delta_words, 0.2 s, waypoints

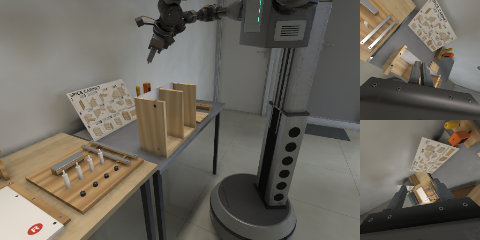R -159 57 1339, -74 57 -35, 52 82 25, 70. L -125 82 831, -45 77 45, 11 -46 88, 6. Base. Camera 1279, -1 40 91, 100 3 0

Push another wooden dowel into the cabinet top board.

R right 0 L left 7 down 18 near 1 tipnear 12 cw 14 tipleft 3 close 6 B500500500
